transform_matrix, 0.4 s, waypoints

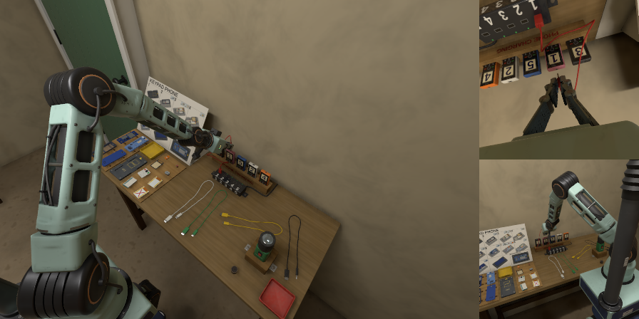R 694 146 163, 74 -1 -67, 1 100 0, 8. Base. Camera 111 -299 867, 57 37 -73, 60 -79 7
matrix: -0.672 0.009 0.740 0.694 0.004 1.000 -0.009 0.146 -0.740 -0.003 -0.672 0.163; gripper: 0.008
base: 0.000 0.000 0.000

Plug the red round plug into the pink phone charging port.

matrix: -0.673 0.010 0.740 0.695 0.005 1.000 -0.009 0.146 -0.740 -0.003 -0.673 0.157; gripper: 0.000
